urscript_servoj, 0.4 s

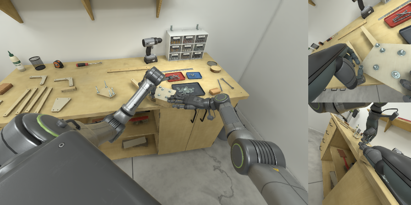R joints 64 -14 22 62 -67 -87, 682 243 910, -4 38 -92, -9 92 38, 27, tips 66 123 89, 30 164 123, 5 173 131, -20 166 123, -47 145 104. L joints 27 26 103 -8 -112 58, 646 468 960, 1 0 -100, -47 -88 0, 8, tips 21 -37 128, 21 -74 130, 7 -52 88, -12 -48 78, -25 -47 71. Torso joints 812. Camera 123 51 1545, 58 42 -70, 59 -81 0
servoj([1.1141, -0.2474, 0.3915, 1.0894, -1.1643, -1.5128]) # right
rq_move(194) # right
set_thumb([0.066, 0.123, 0.089]) # right
set_index([0.030, 0.164, 0.123]) # right
set_middle([0.005, 0.173, 0.131]) # right
set_ring([-0.020, 0.166, 0.123]) # right
set_little([-0.047, 0.145, 0.104]) # right
servoj([0.4687, 0.4520, 1.7999, -0.1382, -1.9530, 1.0133]) # left
rq_move(237) # left
set_thumb([0.021, -0.037, 0.128]) # left
set_index([0.021, -0.074, 0.130]) # left
set_middle([0.007, -0.052, 0.088]) # left
set_ring([-0.012, -0.048, 0.078]) # left
set_little([-0.025, -0.047, 0.071]) # left
set_torso([0.812])

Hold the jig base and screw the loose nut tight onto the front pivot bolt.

servoj([1.1289, -0.2500, 0.3653, 1.0731, -1.1585, -1.5097]) # right
rq_move(227) # right
set_index([0.030, 0.165, 0.122]) # right
set_middle([0.005, 0.162, 0.139]) # right
set_ring([-0.019, 0.166, 0.123]) # right
servoj([0.4730, 0.4529, 1.7905, -0.1389, -1.9517, 1.0071]) # left
rq_move(251) # left
set_thumb([0.020, -0.041, 0.128]) # left
set_index([0.021, -0.069, 0.130]) # left
set_little([-0.025, -0.047, 0.070]) # left
